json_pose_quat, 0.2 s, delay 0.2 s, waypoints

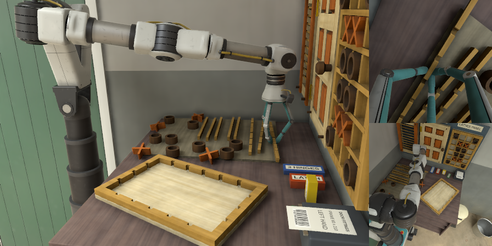R 735 -32 21, 0 0 -100, -100 4 0, 6, tips 0 -12 198, 5 6 197, -5 6 197. Base. Camera 600 -1120 458, -15 93 -32, 99 14 -4
{"arm": {"position": [0.735, -0.032, 0.021], "rotation": [0.001, 0.694, -0.720, 0.001], "gripper": 0.006, "thumb": [0.000, -0.012, 0.198], "index": [0.005, 0.006, 0.197], "middle": [-0.005, 0.006, 0.197]}, "base": [0.000, 0.000, 0.000]}

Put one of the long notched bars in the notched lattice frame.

{"arm": {"position": [0.735, -0.032, 0.061], "gripper": 0.000, "thumb": [0.000, -0.003, 0.195], "index": [-0.003, -0.002, 0.194], "middle": [0.003, -0.002, 0.194]}}
